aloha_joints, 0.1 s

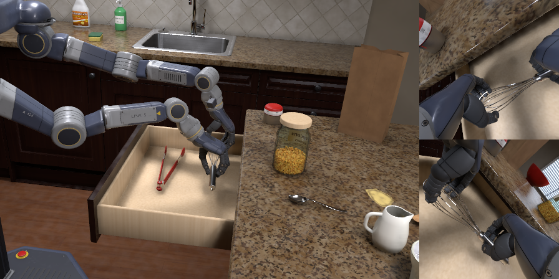R joints -31 61 14 33 -25 -55 13, 695 65 57, 6 -7 -100, 98 22 4, 15, tips 15 32 125, 21 63 126, 4 61 125, -12 58 122, -28 59 110. L joints 16 74 -63 33 53 -72 23, 686 213 68, -31 -7 -95, -94 -14 32, 44, tips 15 -17 124, 21 -77 125, 4 -75 126, -13 -73 121, -27 -71 109. Torso joints 526. Camera 782 -1088 723, -8 90 -44, 99 12 6
[0.285, 1.285, -1.102, 0.579, 0.919, -1.264, 0.402, 0.45, 0.015, -0.017, 0.124, 0.021, -0.077, 0.125, 0.004, -0.075, 0.126, -0.013, -0.073, 0.121, -0.027, -0.071, 0.109, -0.537, 1.068, 0.236, 0.576, -0.435, -0.966, 0.230, 0.15, 0.015, 0.032, 0.125, 0.021, 0.063, 0.126, 0.004, 0.061, 0.125, -0.012, 0.058, 0.122, -0.028, 0.059, 0.110, 0.526]

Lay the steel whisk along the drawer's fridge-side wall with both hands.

[0.320, 1.277, -1.116, 0.792, 0.861, -1.397, 0.659, 0.30, 0.016, -0.036, 0.120, 0.021, -0.064, 0.123, 0.004, -0.068, 0.124, -0.013, -0.070, 0.121, -0.027, -0.071, 0.109, -0.503, 1.032, 0.264, 0.744, -0.309, -1.066, -0.027, 0.00, 0.017, 0.053, 0.118, 0.020, 0.051, 0.122, 0.004, 0.057, 0.123, -0.013, 0.053, 0.120, -0.028, 0.059, 0.110, 0.525]
